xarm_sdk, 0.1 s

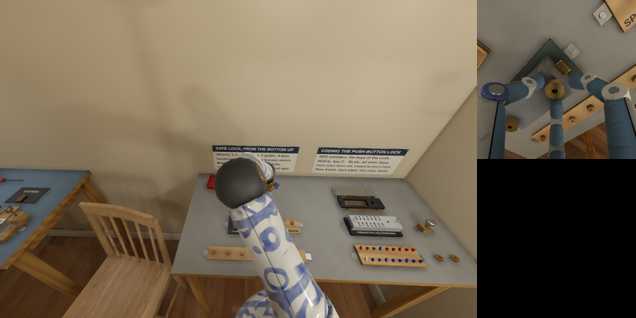R 516 79 90, 0 -1 -100, -96 -26 0, 36, tips 0 -26 147, 22 13 147, -22 13 147. Base. Camera 25 154 806, 77 3 -64, 4 -100 0
arm.set_servo_cartesian([516.1, 79.4, 90.4, -179.9, -0.3, -74.7])
arm.set_gripper_position(214)
arm.move_thumb(0.0, -26.1, 146.8)
arm.move_index(22.5, 13.0, 146.6)
arm.move_middle(-22.3, 12.9, 146.7)
base.move(0.0, 0.0, 0.0)

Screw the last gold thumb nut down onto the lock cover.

arm.set_servo_cartesian([516.1, 79.9, 91.1, -179.7, -0.5, -45.0])
arm.set_gripper_position(216)
arm.move_thumb(0.0, -26.2, 146.1)
arm.move_index(22.5, 13.1, 146.5)
arm.move_middle(-22.6, 13.0, 146.1)
